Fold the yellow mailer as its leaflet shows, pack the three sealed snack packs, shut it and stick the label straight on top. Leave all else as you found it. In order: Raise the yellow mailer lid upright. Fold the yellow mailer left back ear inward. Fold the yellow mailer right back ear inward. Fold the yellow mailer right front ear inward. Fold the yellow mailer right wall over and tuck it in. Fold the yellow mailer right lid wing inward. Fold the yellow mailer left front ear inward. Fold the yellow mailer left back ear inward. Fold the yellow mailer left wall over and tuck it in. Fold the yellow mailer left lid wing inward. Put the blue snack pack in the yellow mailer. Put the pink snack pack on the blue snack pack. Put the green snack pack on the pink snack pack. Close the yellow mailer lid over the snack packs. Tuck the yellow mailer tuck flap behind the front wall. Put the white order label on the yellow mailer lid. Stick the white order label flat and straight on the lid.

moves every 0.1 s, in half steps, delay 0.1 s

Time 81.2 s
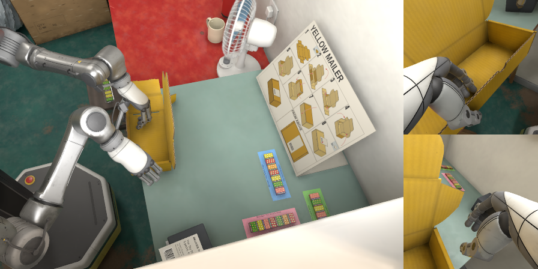C563 R474730339519598504575488435032t515527634i525575635m507575635r489575631e401711283 L453755393477593472405485527035t514478634i525425636m506427633r489433629e356710433

R501486479483466501500
R501488482486472501500
R501490484490478499500
R500494492494486500500
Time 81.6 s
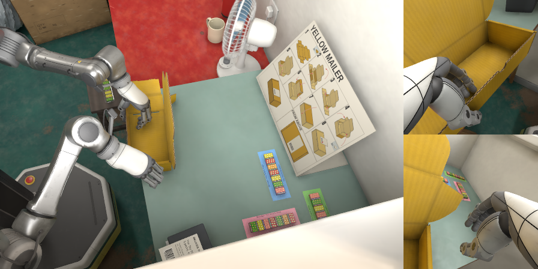C563 R474727335519598497589481458032t515527634i525575635m507575635r489575631e399710276 L453755393477593472405485527035t514478634i525425636m506427633r489433629e356710433

hold
hold
hold
R547500502497492503500t500497500i500503500m500503500r500503500
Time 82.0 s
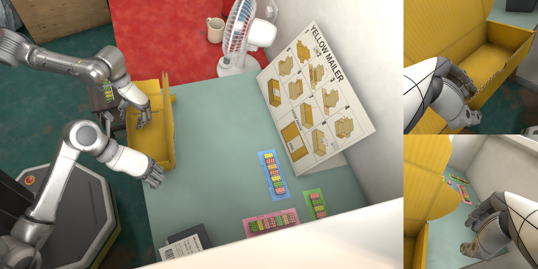C563 R474726334519598496591480464032t515527634i525575635m507575635r489575631e400709273 L453755393477593472405485527035t514478634i525425636m506427633r489433629e356710433

R587502507496484504500t499496500i500504500m500504500r500504500e568480497
R570500530496484504500
R526498549499490501500r500502500
R480498536500494497500 Lt500499500
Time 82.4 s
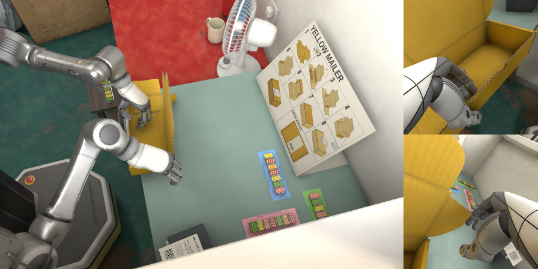C563 R487727339517598495595483473039t514523634i525579635m507579635r489579631e411707276 L453755393477593472405485527035t514478634i525425636m506428633r489434628e356710433

R452500510500494494500
R440504497498492490500e464506472
R442506498497490486500e463502466
R447510508495488482500e465502470
